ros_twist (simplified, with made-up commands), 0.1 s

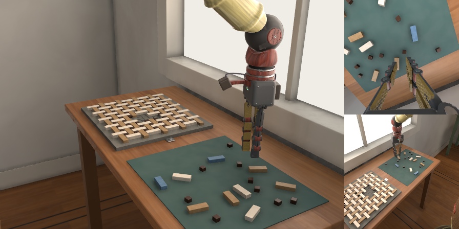R 703 -350 61, 0 1 -100, 70 71 1, 24. Camera -22 -734 469, 69 62 -38, 67 -74 0

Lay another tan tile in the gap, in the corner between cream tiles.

twist: {linear: {x: -0.018, y: -0.063, z: -0.062}, angular: {x: -0.04, y: 0.04, z: -0.14}}
gripper: {position: 0.024}
